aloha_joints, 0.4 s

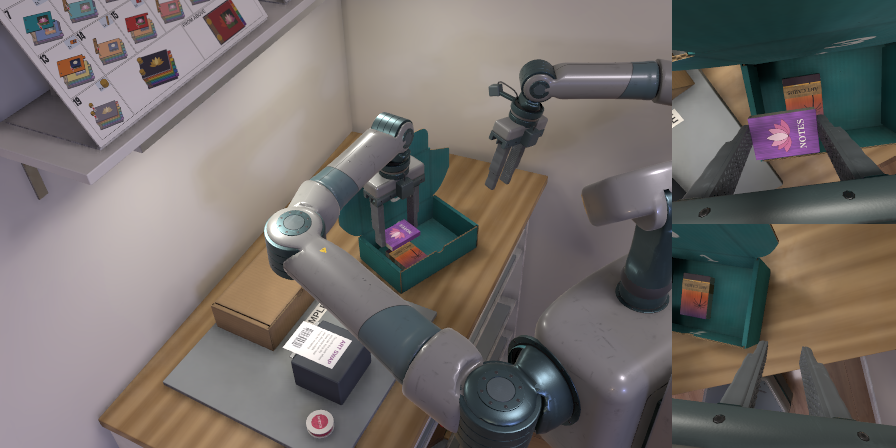R joints 104 54 -98 105 102 -76 46, 616 -267 147, 12 23 -97, 9 -97 -21, 41. L joints 96 14 -90 83 96 -92 73, 643 3 120, -1 0 -100, 6 -100 0, 79. Torso joints 627. Base. Camera -317 650 1161, 67 -35 -66, -53 -84 -9
[1.673, 0.236, -1.569, 1.450, 1.669, -1.610, 1.278, 0.62, 1.823, 0.935, -1.713, 1.837, 1.773, -1.334, 0.806, 0.32, 0.627, 0.000, 0.000, 0.000]

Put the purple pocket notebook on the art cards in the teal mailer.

[1.650, 0.157, -1.577, 1.354, 1.642, -1.587, 1.261, 0.58, 1.824, 0.934, -1.712, 1.838, 1.773, -1.334, 0.808, 0.32, 0.627, 0.000, 0.000, 0.000]
